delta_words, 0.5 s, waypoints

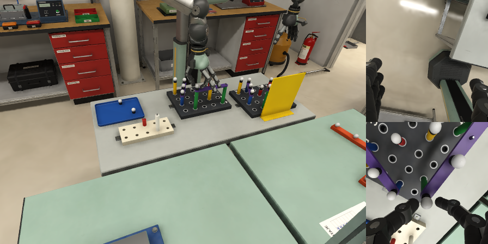R 87 533 882, 7 100 -3, 87 -7 -48, 23, tips 0 -21 144, 23 93 136, 0 20 146, -23 93 136. L 620 487 1345, 0 100 0, -85 0 -52, 126, tips 0 76 145, 23 -74 147, 0 -74 147, -23 -74 147. Base. Camera 1540, 3 65 76, 100 -4 0

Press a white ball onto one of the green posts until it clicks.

R up 2 open 1t500500500i500509493m500500500r500509493 L right 0 B500500500
